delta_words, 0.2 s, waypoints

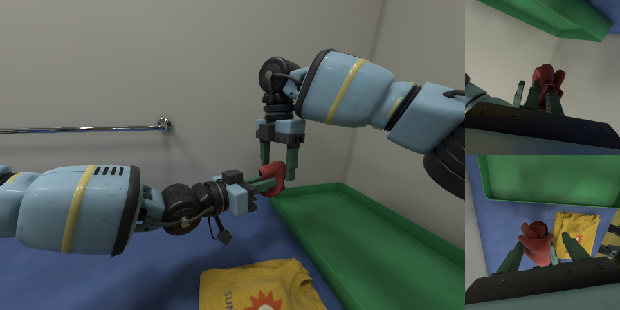R 108 160 376, 3 100 -6, 48 -7 -88, 75. L 85 184 360, 88 -1 48, -48 11 87, 14. Base. Head -8 18. Camera 374, 0 31 95, 100 0 0

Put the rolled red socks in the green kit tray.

R right 1 down 18 near 2 tipaway 1 close 15 L up 1 tipaway 0 close 6 B500500500 E500502
